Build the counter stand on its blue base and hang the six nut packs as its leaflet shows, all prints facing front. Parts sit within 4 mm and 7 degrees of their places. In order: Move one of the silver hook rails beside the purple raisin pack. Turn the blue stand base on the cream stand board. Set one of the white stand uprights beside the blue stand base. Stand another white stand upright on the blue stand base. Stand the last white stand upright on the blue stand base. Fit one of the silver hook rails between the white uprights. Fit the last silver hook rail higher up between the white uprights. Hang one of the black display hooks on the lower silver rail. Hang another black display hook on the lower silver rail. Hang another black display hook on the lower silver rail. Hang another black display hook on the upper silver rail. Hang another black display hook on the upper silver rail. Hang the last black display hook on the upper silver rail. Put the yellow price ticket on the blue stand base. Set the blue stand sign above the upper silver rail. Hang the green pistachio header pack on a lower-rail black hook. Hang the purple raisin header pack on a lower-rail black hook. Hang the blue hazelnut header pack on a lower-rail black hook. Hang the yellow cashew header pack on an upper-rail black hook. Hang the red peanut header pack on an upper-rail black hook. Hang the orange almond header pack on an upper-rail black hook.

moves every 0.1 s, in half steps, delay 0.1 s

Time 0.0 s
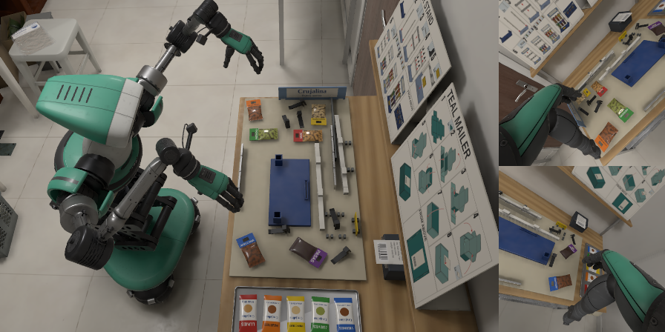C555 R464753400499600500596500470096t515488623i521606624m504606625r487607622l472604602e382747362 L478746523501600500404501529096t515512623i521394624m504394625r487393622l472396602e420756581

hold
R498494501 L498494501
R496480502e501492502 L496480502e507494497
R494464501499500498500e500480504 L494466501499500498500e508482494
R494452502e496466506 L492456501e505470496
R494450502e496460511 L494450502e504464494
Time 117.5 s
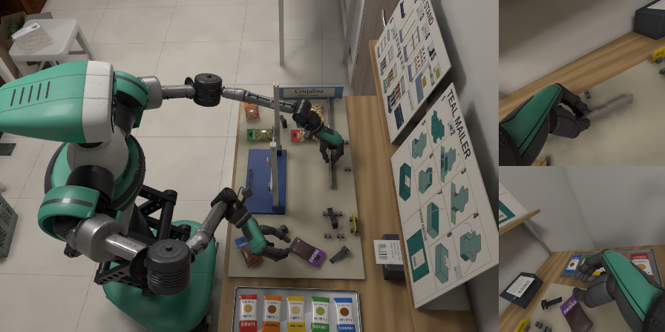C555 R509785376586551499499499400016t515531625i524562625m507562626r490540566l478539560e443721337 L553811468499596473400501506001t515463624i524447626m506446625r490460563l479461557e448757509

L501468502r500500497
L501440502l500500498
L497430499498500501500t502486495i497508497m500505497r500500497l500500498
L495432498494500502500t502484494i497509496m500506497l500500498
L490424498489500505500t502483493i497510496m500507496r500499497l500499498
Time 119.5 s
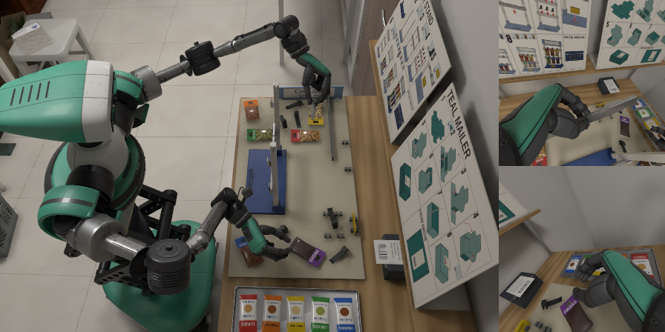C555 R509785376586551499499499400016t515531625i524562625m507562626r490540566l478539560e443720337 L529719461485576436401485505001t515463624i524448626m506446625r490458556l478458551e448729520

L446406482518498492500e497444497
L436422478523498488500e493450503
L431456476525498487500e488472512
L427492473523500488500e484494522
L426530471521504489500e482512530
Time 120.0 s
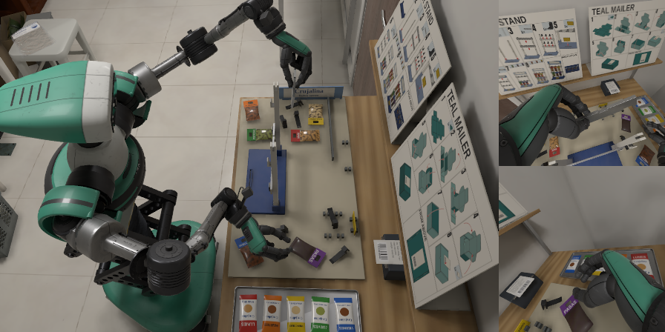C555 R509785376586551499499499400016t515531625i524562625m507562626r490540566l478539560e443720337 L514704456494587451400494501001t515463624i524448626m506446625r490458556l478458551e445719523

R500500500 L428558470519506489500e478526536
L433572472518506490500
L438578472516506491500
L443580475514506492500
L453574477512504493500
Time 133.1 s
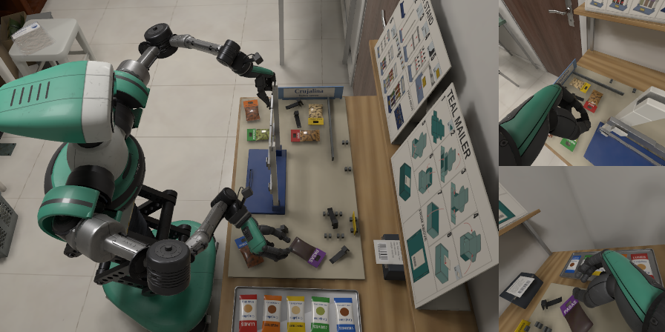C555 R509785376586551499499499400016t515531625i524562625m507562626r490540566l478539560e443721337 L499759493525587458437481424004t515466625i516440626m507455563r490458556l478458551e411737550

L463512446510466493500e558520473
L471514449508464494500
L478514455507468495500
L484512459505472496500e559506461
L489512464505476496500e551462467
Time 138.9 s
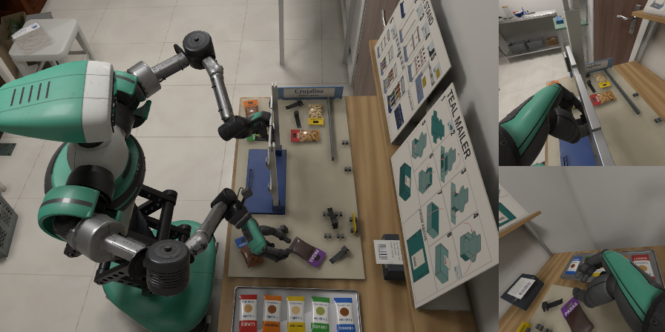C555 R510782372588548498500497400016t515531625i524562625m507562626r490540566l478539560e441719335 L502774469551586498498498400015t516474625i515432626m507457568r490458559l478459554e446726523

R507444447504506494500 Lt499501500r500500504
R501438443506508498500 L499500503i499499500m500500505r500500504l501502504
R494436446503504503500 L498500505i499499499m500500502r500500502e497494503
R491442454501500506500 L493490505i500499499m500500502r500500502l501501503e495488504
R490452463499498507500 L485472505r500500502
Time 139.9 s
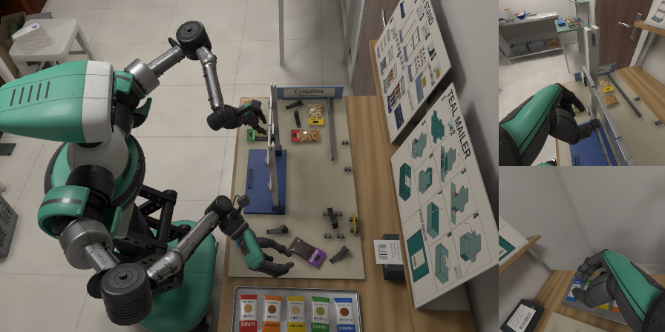C555 R508763356586550497497500400016t515531625i524562625m507562626r490540566l478539560e425710319 L493759471551586497498498400016t515475625i515431626m506457574r490460566l479461559e442715525

L489484500
L498496501
hold
hold
hold
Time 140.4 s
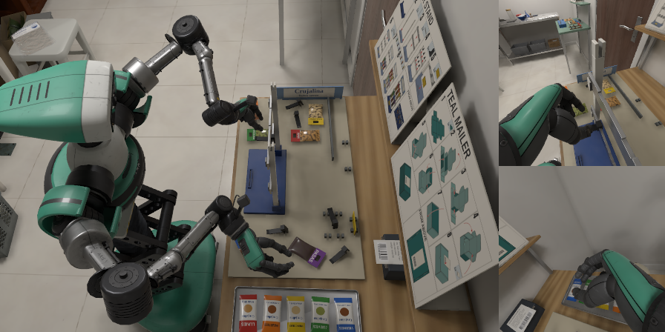C555 R508763356586550497497500400016t515531625i524562625m507562626r490540566l478539560e426710319 L493758471551586498498499400016t515475625i515431626m506457574r490460566l479461559e441713525

R498498501
B498504500
B495510501
B492518501
B489525501
B485531500
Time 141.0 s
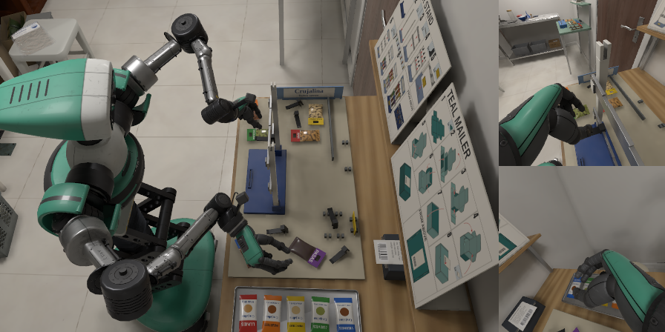C555 R506763363586550497497500400016t515531625i524562625m507562626r490540566l478539560e423710326 L490758478551586498498499400016t515475625i515431626m506457574r490460566l479461559e438713533

B483536501
B481540501
B479543501
B478546501
B478547501
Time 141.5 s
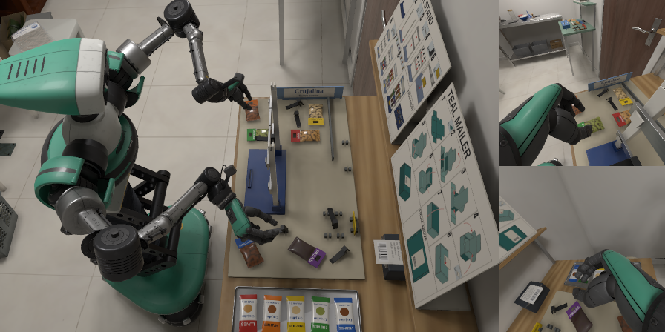C555 R496763387586550498497500400016t515531625i524562625m507562626r490540566l478539560e414710350 L480758502551586498498499400016t515475625i515431626m506457574r490460566l479461559e428713556

B478547501
B478545502
B480543502
B482540501
B483535500
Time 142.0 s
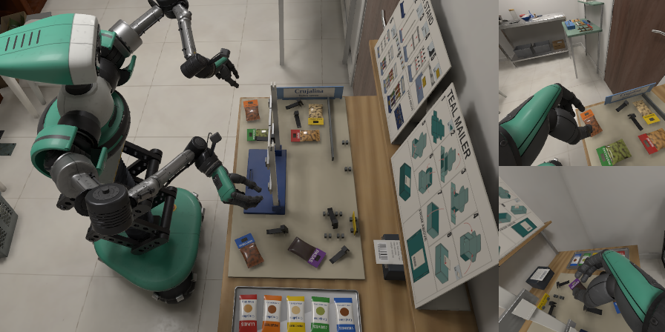C555 R486763413586550498498500400016t515531625i524562625m507562626r490540566l478539560e405710375 L470758528551586498499498400016t515475625i515431626m506457574r490460566l479461559e418713581

B486530501
B489524501
B492517500
B495509500
hold
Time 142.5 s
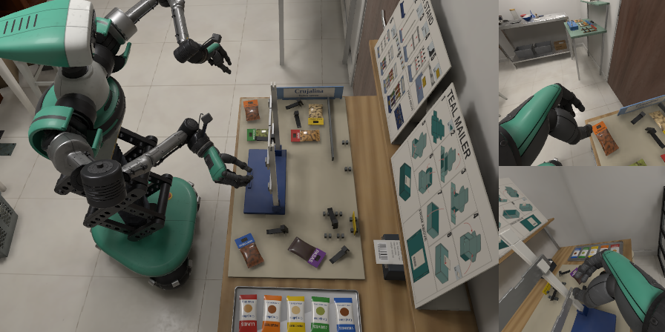C555 R482763425586550498498499400016t515531625i524562625m507562626r490540566l478539560e400710387 L465758540551586498499498400016t515475625i515431626m506457574r490460566l479461559e413713593

hold
hold
hold
hold
hold
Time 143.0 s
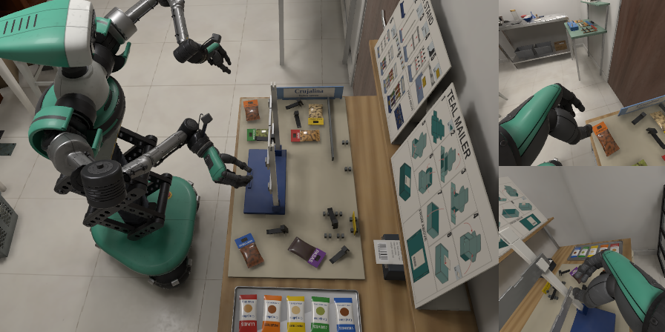C555 R482763425586550498498500400016t515531625i524562625m507562626r490540566l478539560e400710387 L465758539551586498499498400016t515475625i515431626m506457574r490460566l479461559e413713593

hold
hold
Ri499501501m500500499
Rt500493501i499510502m499496497
Rt500478502i497525502m498483480
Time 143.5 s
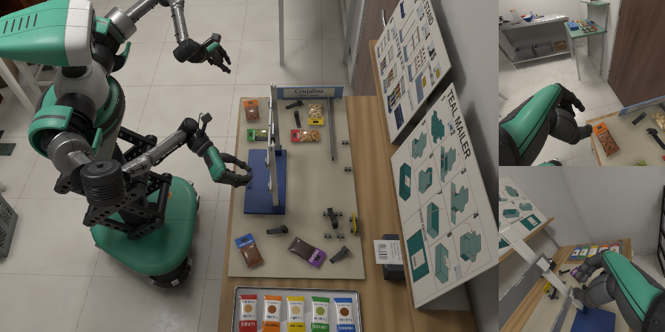C555 R482763425586550498498500400017t515531625i524563626m506562625r490540566l478539560e400710387 L465758539551586498499499400016t515475625i515431626m506457574r490460566l479461559e413713593

Rt500467501i494535500m499481463
Rt501466498i495531497m498488460
Rt500476496i495519496m501498471
Rt500488497i498508497
Ri497503499m501500495
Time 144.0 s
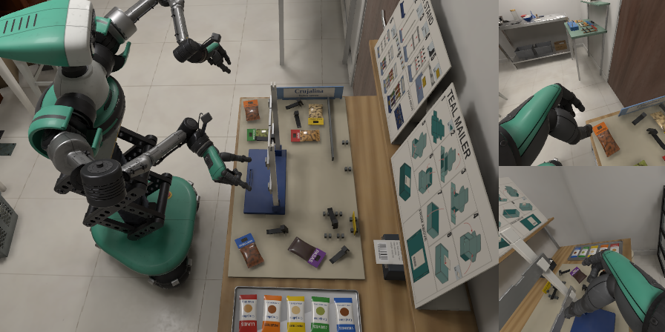C555 R482763425586550498498500400068t515491624i518604625m505543578r490540566l478539560e400710387 L465758539551586498499499400016t515475625i515431626m506457574r490460566l479461559e413713593

Rm501500497
hold
hold
hold
R504518479506500498500t500502501i500493502
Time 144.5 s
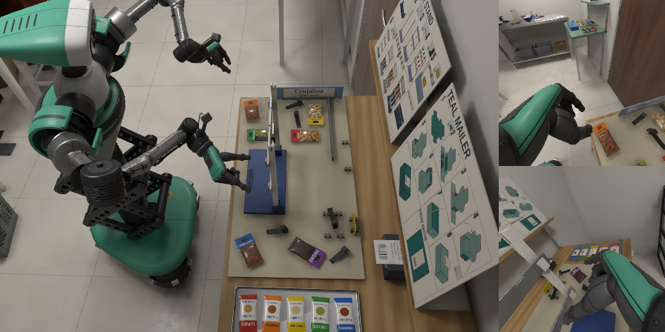C555 R482763424587550498498500400071t515488623i515605624m507543574r490540566l478539560e400710387 L465758539551586498499498400016t515475625i515431626m506457574r490460566l479461559e413713593

R508540457509502496500t500507501i500487501
R516562447509502500500t500511501i500485501
R527574447506502508500t500513501i500489500
R538582451500500511500i500489500
R545584454495498509500t500505499i500488500
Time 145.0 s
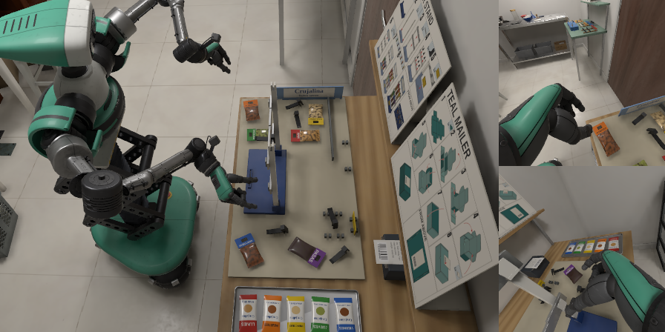C555 R489783410584554500497505400045t515503626i515584626m507543574r490540566l478539560e399718383 L465758539551586498499499400016t515475625i515431626m506457574r490460566l479461559e413713593

R549582457492498501500t500503498i500488500e531530521
R547578462493498494500t500508499i500488500e533532525
R539566474495498493500t500510500i500495500
R531554486496498495500t500512500i500495500
R518530496t500511500
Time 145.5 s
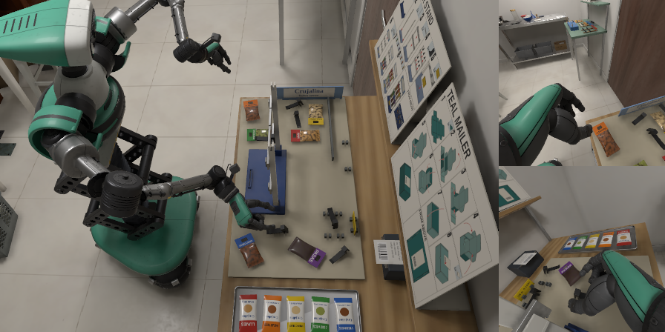C555 R500801403586551498499499400027t515515624i515571626m507543574r490540566l478539560e407727389 L465758539551586498499499400016t515475625i515431626m506457574r490460566l479461559e413713593

R504508500500500500500t500510500
Rt500501500i500495499l500500499
Rt501506499i501490498m500500498r500500498l500500498
R502504499t500503500i499500500m499500500r500501500l501500500
R511522500500498500500t500506499i500498500r500501500l501500500
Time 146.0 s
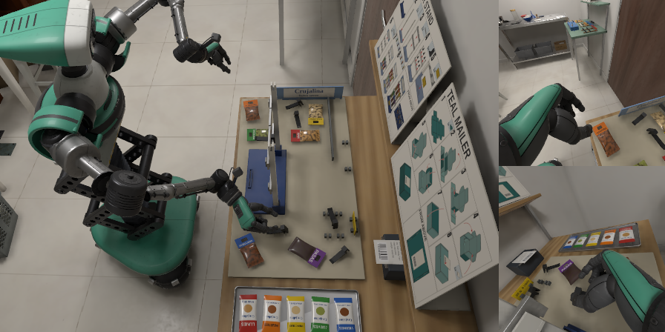C555 R500801403586551498499499400015t515524624i516564624m506543573r490540565l478539559e407728390 L465758539551586498499499400016t515475625i515431626m506457574r490460566l479461559e413713593

R520538500t499501500i499505501r500500501l500500501
R522542501m500500501
R520536500
R511520500
R503504501
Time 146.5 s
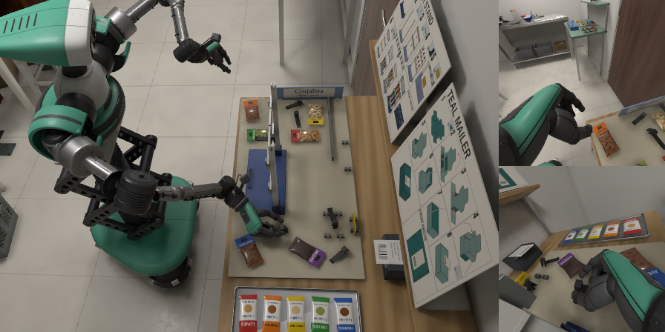C555 R505810403586551499499499400016t515525624i515569625m506543575r490540566l478539560e411734395 L465758539551586498499499400016t515475625i515431626m506457574r490460566l479461559e413713593

hold
hold
Rt500502500i500497500
Rt500504500i500495500
Ri500495500
Rt500504500i500495500
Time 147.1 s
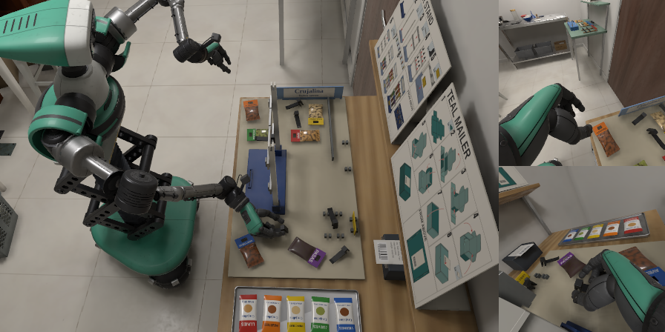C555 R505810403586551499499499400011t515528624i515565626m506543574r490540566l478539560e411734395 L465758539551586498499499400016t515475625i515431626m506457574r490460566l479461559e413713593

Rt500503500i500495500
Rt500503500i500495500
Rt500503500i501494500
Rt500503500i501494500
Rt500502500i500496499
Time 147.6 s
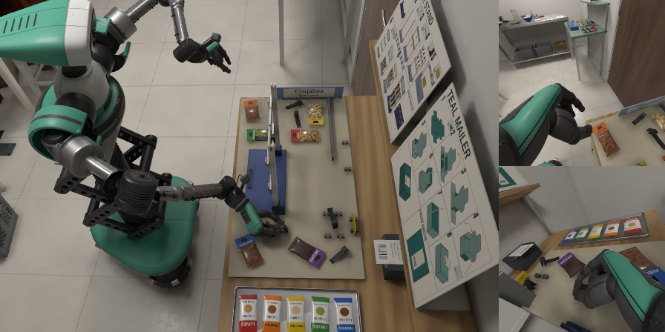C555 R505810403586551499499499400006t515531624i516559626m506543574r490540566l478539560e411734395 L465758539551586498499499400016t515475625i515431626m506457574r490460566l479461559e413713593

Rt501506498i501493497m500500498r500500498l501500498
Rt501511496i502490495m500500497r500500497
Rt501512496i502490496m500500497l501500497
R500494500t501512497i502489497m500500497r500500497
R500470500m500500497r500500497l501500497
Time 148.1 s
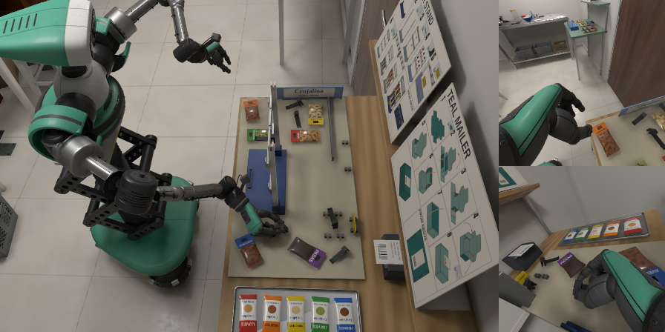C555 R505810403586551499499499400004t515532624i516558625m506544571r490540563l479539557e411734395 L465758539551586498499499400016t515475625i515431626m506457574r490460566l479461559e413713593

R498446501m500500497r500500497
R493444505i501488496m500500497r500500497l500500498
R485456511499500503500m500500497r500500497l500500498e492468491
R468462527497500503500
R449462544496502506500m500500497r500501498l500501498
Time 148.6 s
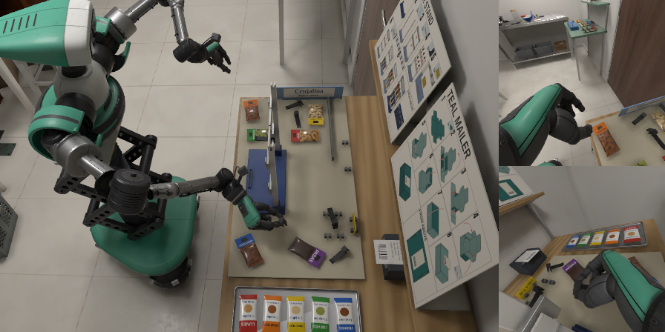C555 R503798405586552499500499400004t515532624i516558626m506544567r490540559l479539553e408726391 L465758539551586498499499400016t515475625i515431626m506457574r490460566l479461559e413713593

R438460553494502507500
R432456560494502507500i502489496m500500497
R435452567497504508500m500501498r499501499l500501499
R442448573501508508500
R456442580508512509500
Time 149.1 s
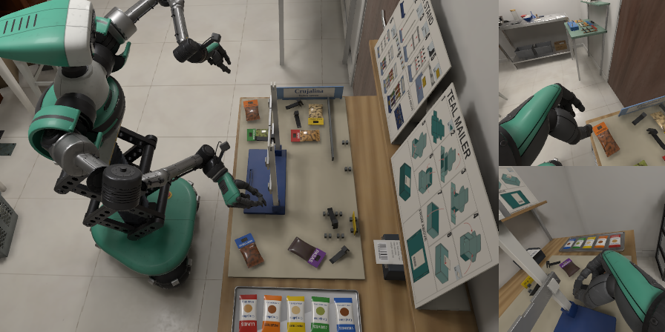C555 R484785423581558494496496400004t515532624i516558626m506545563r490541557l478541551e407719392 L465758539551586498499499400016t515475625i515431626m506457574r490460566l479461559e413713593

R472436586513512510500t502511497r500502499l500501499
R491436589511510515500e529468551
R509438590508506523500
R527448587503498527500
R541462574499494529500
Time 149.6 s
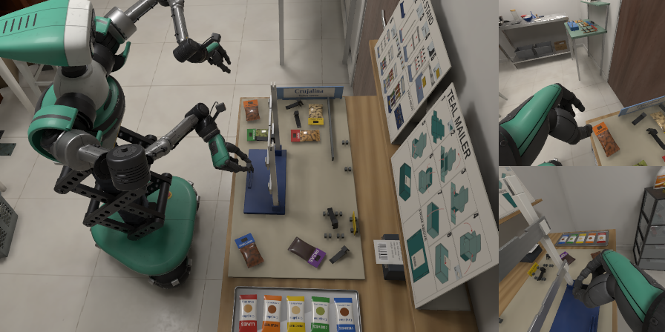C555 R483770446569572494490502401005t516532624i516558626m506545563r490543556l478542551e414711405 L465758539551586498499499400016t515475625i515431626m506457574r490460566l479461559e413713593

R551478548498494520500
R552494523498496512500
R531500506
R509498500
hold
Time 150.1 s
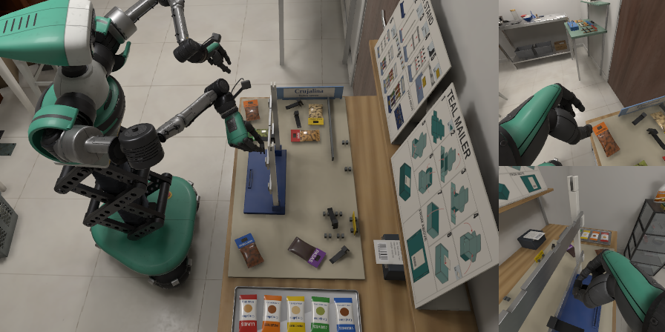C555 R492767453561579495492500400005t516532624i516558626m506545563r490543556l478542551e418711415 L465759539551586498499499400016t515475625i515431626m506457574r490460566l479461559e413713593

hold
R512500497501504497500
R525502493503510497500
R530504494
R529504496
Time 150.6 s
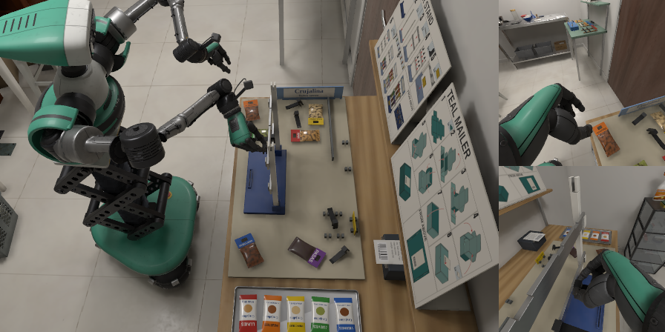C555 R497768452562578494488501401005t516532624i516558626m506545563r490543556l478542551e420712417 L465758539551586498499498400016t515475625i515431626m506457574r490460566l479461559e412713593

R519506498
R506510499
R500510500
R498510501
R498514501
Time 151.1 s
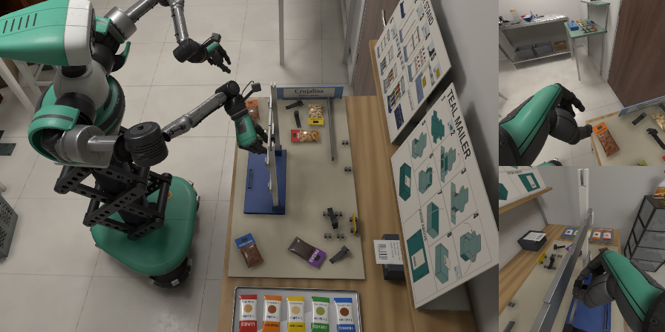C555 R499770452562578493488501401005t516532624i516558626m506545563r490543556l478542551e420714418 L465758539551586498499499400016t515475625i515431626m506457574r490460566l479461559e413713593

R500516500500502500500
R500518500
R500518500
hold
R499504498
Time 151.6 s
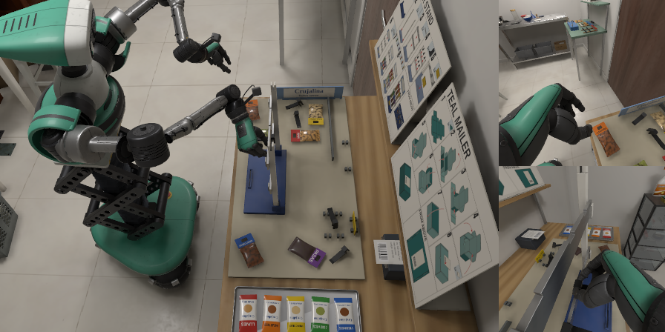C555 R499774452562578493487501401005t516532624i516558626m506545563r490543556l478542551e421716419 L465758539551586498499498400016t515475625i515431626m506457574r490460566l479461559e413713593

hold
hold
R500500500
Rt500508498i501492497
Rt500503499i500497499
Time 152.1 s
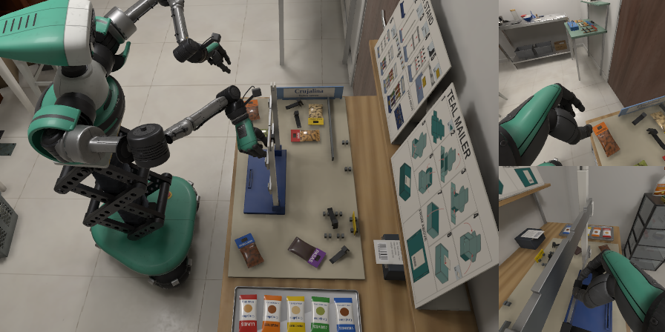C555 R499775452562578493487501401005t516532624i516558626m506545563r490543556l478542551e421716419 L465758539551586498499498400016t515475625i515431626m506457574r490460566l479461559e412713593

Rt500499500i500501500
Rt500499500i500501500
Rt500499500i500502500
Rt500498500i500503500
Rt500497500
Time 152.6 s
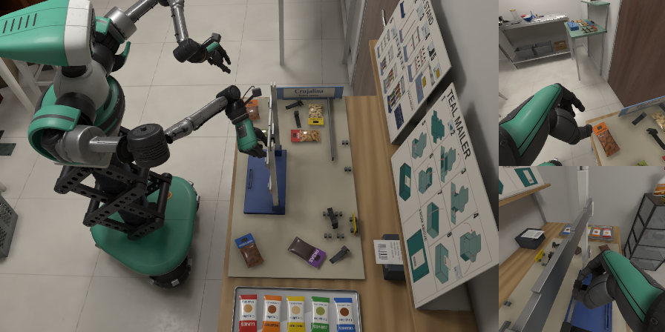C555 R499775452562578493487501401009t516529624i516560625m506545563r490543556l478542551e421716419 L465758539551586498499498400016t515475625i515431626m506457574r490460566l479461559e413713593

Ri499503500
Ri499503500
Rt500498500
R499498503t500499500
R500498504t500501500
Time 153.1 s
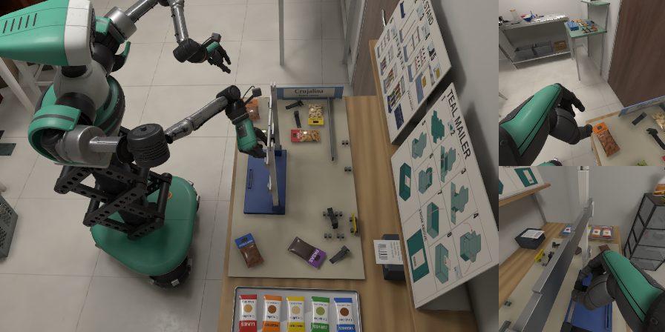C555 R499774452562578493487501401012t516526624i516562625m506545563r490543556l478542551e421716419 L465758539551586498499498400016t515475625i515431626m506457574r490460566l479461559e413713593

Rt500502500
R500500504t500503500i500502500m500500502r500499502l500499501
R501500506
Ri500501500
Rm500500502r500500502l500500501
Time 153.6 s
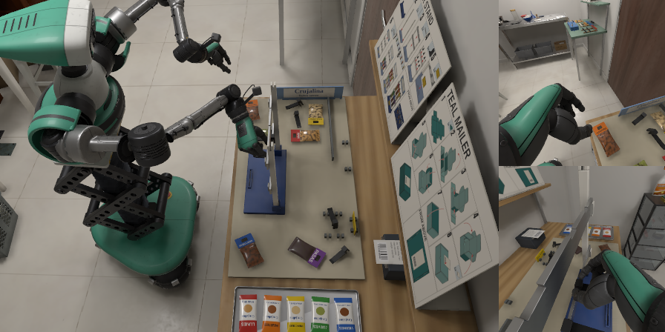C555 R499774453562578493487501401011t516529624i515565625m506545565r490542558l478541552e422716420 L465758539551586498499498400016t515475625i515431626m506457574r490460566l479461559e413713593

Rl501500501
Rl501500501
Rt500496500i500503500m500500502r500500502l501499502
Ri499504500m500500502l501498503
Rt499497500i499504500m500500502r500500502l501498503
Ri499503500m500500502r500500502l501498503
Ri499503500m500500502r500500502l500500502
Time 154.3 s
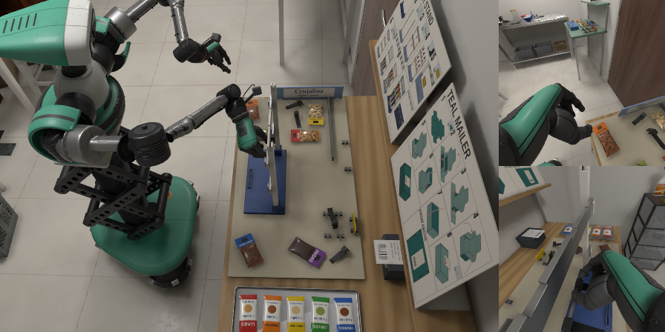C555 R499774453562578493487501401016t515526624i515568625m506545569r490542562l479539556e422716420 L465758539551586498499498400016t515475625i515431626m506457574r490460566l479461559e412713593

R499498498m500500502r500500502l500500502
Rm500500502r500500502
R498498496m500500502l500500502
R494494496i500499500m500500502r500499501
R480474498i500498500m500500502r500499501
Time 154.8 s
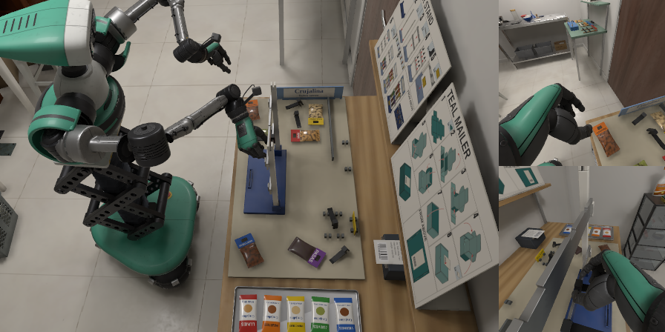C555 R499774453562578493487501401017t515526624i514570625m506544572r490542564l479539559e421716419 L465758539551586498499498400016t515475625i515431626m506457574r490460566l479461559e413713593

R468456501
R466454502m500500502r500499501
R471464493500498500500l500500501
R476474471499492498500i500499500m500499501
R481480445498484496500
